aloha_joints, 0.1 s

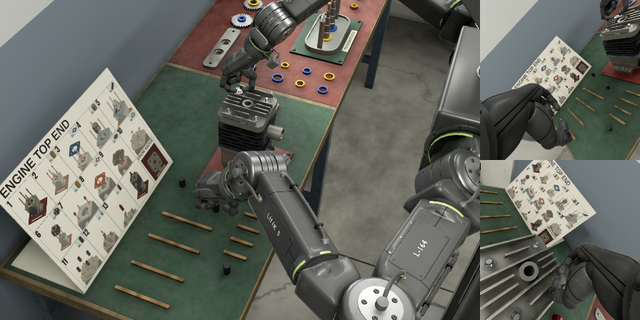R joints 103 34 -110 98 74 -53 51, 570 -86 1018, -9 -3 -100, 93 35 -10, 5, tips 15 25 91, 15 48 92, 6 37 54, -9 35 48, -18 35 44. L joints 121 83 -117 128 75 -59 35, 453 290 1072, 0 0 -100, -97 26 0, 11, tips 14 -23 91, 14 -56 92, 5 -36 62, -8 -34 55, -18 -33 50. Torso joints 761. Base. Camera 150 930 1954, 26 -63 -73, -92 -38 1
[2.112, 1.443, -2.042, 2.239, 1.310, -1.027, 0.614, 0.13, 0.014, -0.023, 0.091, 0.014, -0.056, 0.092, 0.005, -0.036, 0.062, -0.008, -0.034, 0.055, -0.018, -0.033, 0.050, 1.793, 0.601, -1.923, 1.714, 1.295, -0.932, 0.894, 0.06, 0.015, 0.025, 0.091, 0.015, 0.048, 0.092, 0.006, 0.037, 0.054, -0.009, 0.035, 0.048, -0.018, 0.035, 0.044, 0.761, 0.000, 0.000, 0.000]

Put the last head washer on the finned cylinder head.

[2.112, 1.443, -2.042, 2.239, 1.310, -1.027, 0.614, 0.13, 0.014, -0.023, 0.091, 0.014, -0.056, 0.092, 0.005, -0.036, 0.062, -0.008, -0.034, 0.055, -0.017, -0.033, 0.050, 1.792, 0.601, -1.924, 1.717, 1.291, -0.932, 0.898, 0.02, 0.015, 0.027, 0.091, 0.015, 0.047, 0.091, 0.006, 0.037, 0.054, -0.009, 0.035, 0.048, -0.018, 0.035, 0.044, 0.761, 0.000, 0.000, 0.000]
